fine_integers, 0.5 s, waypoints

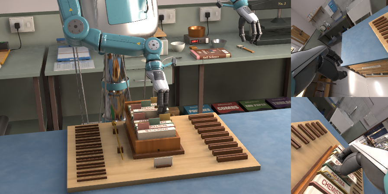R 471 -132 125, -1 -7 -100, 88 -47 3, 14, tips 17 34 124, 21 63 126, 5 63 125. L 423 401 281, 0 0 -100, -100 0 0, 29, tips 15 -25 124, 21 -69 125, 4 -69 125. Base. Camera 1504 -1012 690, -73 58 -36, 63 78 -3
47137,-13153,12529,26435,15864,-644,1392,1653,3368,12397,2106,6260,12559,489,6259,12545,42306,40091,28102,-22217,22168,-52,2936,1536,-2472,12422,2139,-6916,12490,441,-6900,12508,0,0,0

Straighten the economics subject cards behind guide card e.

47042,-13371,11748,26449,15841,-615,14,1957,5569,11596,2004,4964,12160,489,5457,12245,42298,40084,28058,-22219,22166,-52,2935,1542,-2459,12424,2143,-6922,12489,444,-6850,12506,-3,5,-1
